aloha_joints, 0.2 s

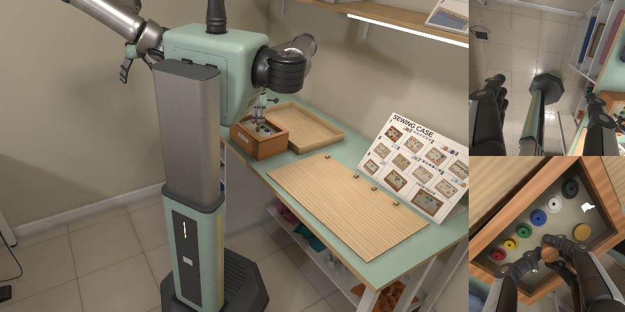R joints 90 -7 -117 70 -69 14 -38, 498 50 135, -10 -7 -99, -89 -44 12, 13, tips 0 -13 144, 23 2 143, 0 18 147, -23 2 144. L joints 44 138 -52 136 -67 24 -101, 198 527 369, 1 0 -100, 90 -43 1, 126, tips 0 76 145, 23 -74 147, 0 -74 147, -23 -74 147. Torso joints 860. Base. Camera -831 -583 917, 72 41 -56, 51 -86 2
[0.764, 2.407, -0.910, 2.370, -1.164, 0.414, -1.768, 1.00, 0.000, 0.076, 0.145, 0.023, -0.074, 0.147, 0.000, -0.074, 0.147, -0.023, -0.074, 0.147, 1.573, -0.122, -2.050, 1.229, -1.202, 0.237, -0.664, 0.10, 0.000, -0.013, 0.144, 0.023, 0.002, 0.143, 0.000, 0.018, 0.147, -0.023, 0.002, 0.144, 0.860, 0.000, 0.000, 0.000]

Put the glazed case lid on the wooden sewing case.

[0.764, 2.407, -0.911, 2.370, -1.163, 0.414, -1.769, 1.00, 0.000, 0.076, 0.145, 0.023, -0.074, 0.147, 0.000, -0.074, 0.147, -0.023, -0.074, 0.147, 1.565, -0.127, -2.054, 1.221, -1.198, 0.234, -0.665, 0.00, 0.000, -0.004, 0.140, 0.023, 0.003, 0.144, 0.000, 0.000, 0.140, -0.023, 0.002, 0.144, 0.860, 0.000, 0.000, 0.000]
